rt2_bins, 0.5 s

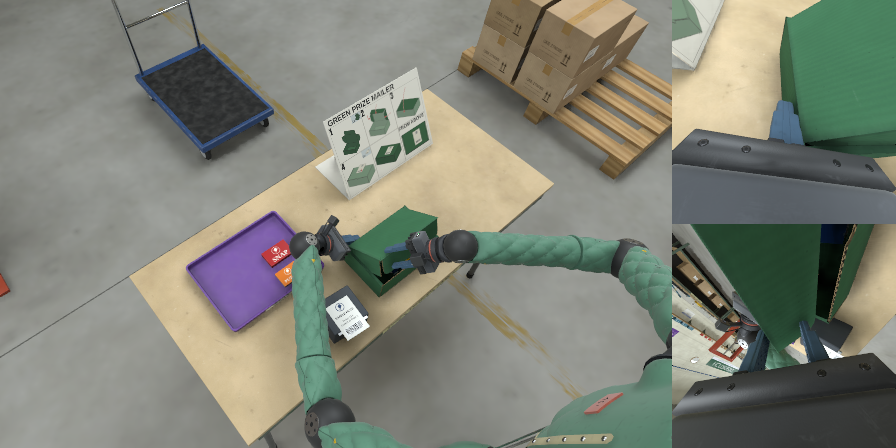R 718 -127 162, 62 46 -63, -71 1 -70, 44. L 874 -130 61, -16 -85 -50, -98 18 0, 0. Base. Camera 335 470 1393, 39 -37 -84, -65 -76 3

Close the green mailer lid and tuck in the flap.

0 129 128 123 127 117 128 155 128 128 128 128 128 128 254 128 128 128
